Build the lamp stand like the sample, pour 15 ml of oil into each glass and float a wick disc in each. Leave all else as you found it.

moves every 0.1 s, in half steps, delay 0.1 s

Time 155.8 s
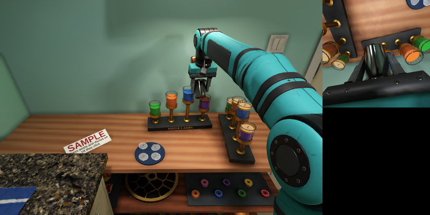C532 R543592439500599513400501494057

R466480496
R474490503
R482500507
R489508511498500500500
R495512512
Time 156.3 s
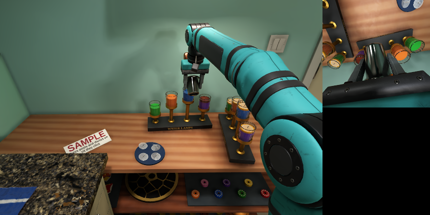C532 R535589439500599513400501494057

R498508508
hold
hold
hold
hold
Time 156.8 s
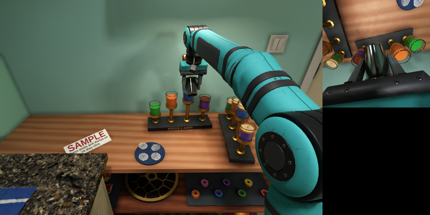C532 R534591440500599512400501494057

hold
hold
hold
hold
hold
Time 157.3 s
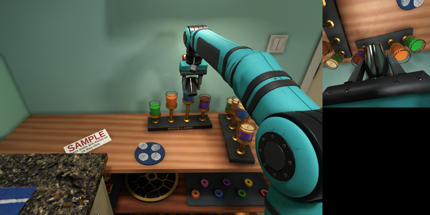C532 R534591440500599512400501494057

R502496496492500502500
R502496496482500501500
R502496498476500499500
R500496498474500499500
R500496496472500498500
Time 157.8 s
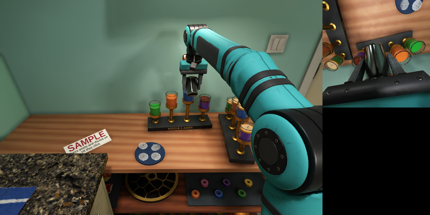C532 R535591440500600504400500494057

R500496496474500499500
R502496498482500499500
hold
hold
hold
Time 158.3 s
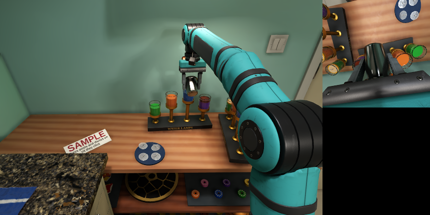C532 R535591440501599488400500494057

hold
hold
hold
R500496498
hold
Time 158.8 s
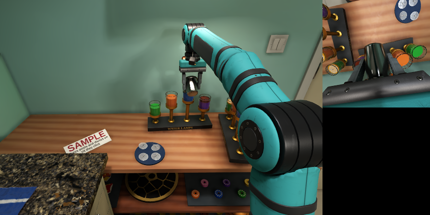C532 R535591440501599488400500494057

hold
hold
hold
hold
hold
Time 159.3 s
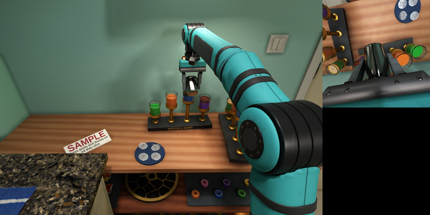C532 R535591440501599488400500494057

hold
hold
hold
hold
R500498498510500501500
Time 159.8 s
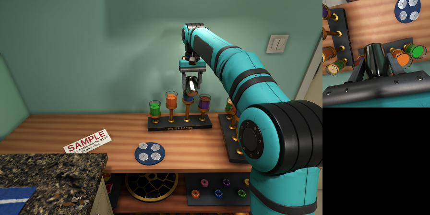C532 R535591440501599488400500494057

R500498498522500501500
R500496498528500502500
R500496496528500502500
hold
hold
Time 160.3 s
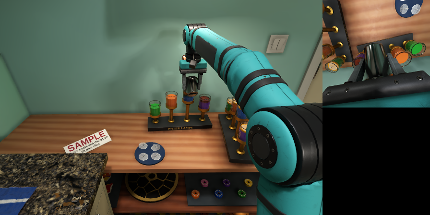C532 R534591440500600499400500494057

hold
hold
hold
hold
R502496498
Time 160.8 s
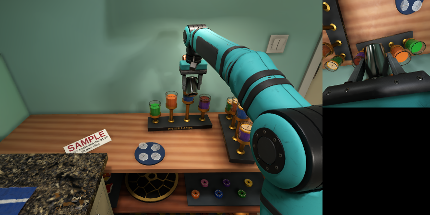C532 R534591440500600505400500494057

hold
hold
R500496498
hold
hold
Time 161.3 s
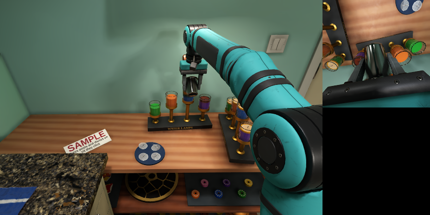C532 R535591440500600505400500494057

hold
hold
hold
hold
hold
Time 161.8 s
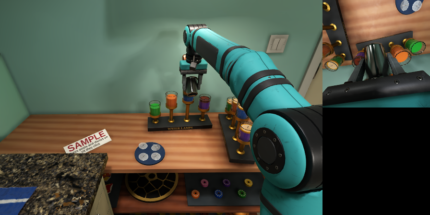C532 R534591440500600505400500494057

hold
R498490494
R497484490
R491482487
R483486489
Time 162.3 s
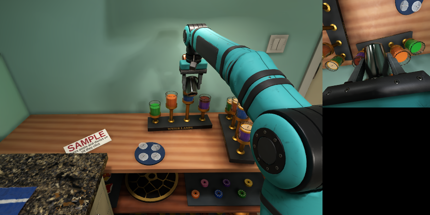C532 R534590440500600505400500494057

R472496490
R462502492
R450508491
R442512491498500500500
R440514491
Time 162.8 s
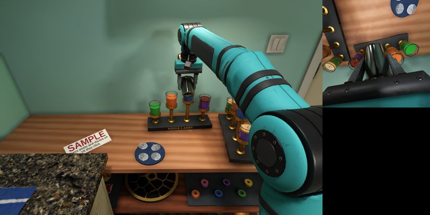C532 R528590438500600505400500494057

R442512491
R452510491
R460510494
R472514502
R479518509498500502500
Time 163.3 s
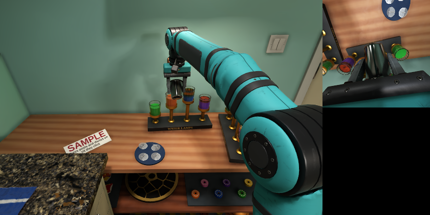C532 R516593437500600504400501494057

R487518511
R493516512
R500510508
hold
R502498498
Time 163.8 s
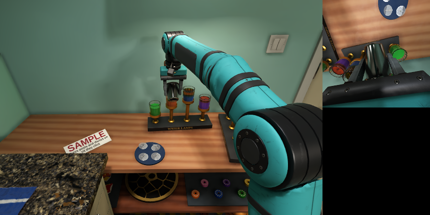C532 R513597439500600503400500494057

hold
hold
hold
hold
hold
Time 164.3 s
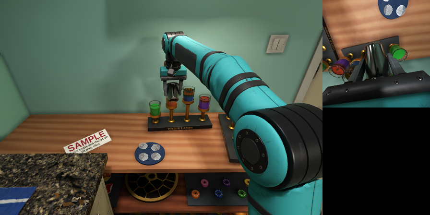C532 R513597439500600503400500494057

hold
hold
hold
R502496498492500500500
R500496498482500499500
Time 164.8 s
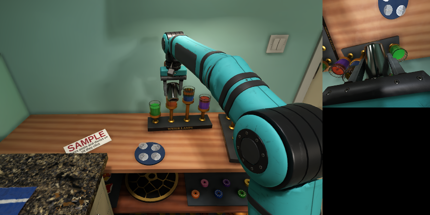C532 R513597439500600503400500494057

R500496500474500499500
R500494500472500498500
R502494498472500498500
R502494498474500499500
R502494498480500499500
